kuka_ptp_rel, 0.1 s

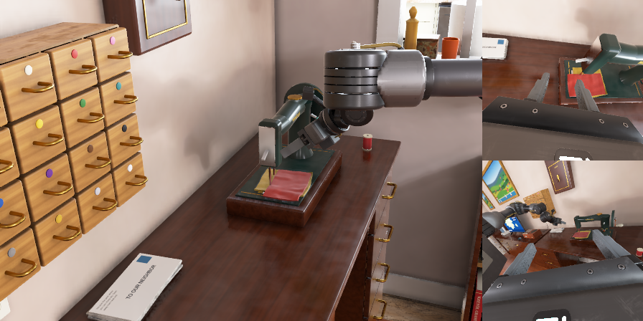R joints 42 42 -15 137 -53 6 -87, 431 -97 438, 21 97 -7, 97 -22 -7, 110. L joints 103 76 -115 118 -61 -51 -22, 527 564 236, 63 44 -64, 57 -82 0, 50. Torso joints 758. Camera -546 1105 743, 85 -33 -41, -37 -93 -4

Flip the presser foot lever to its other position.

END
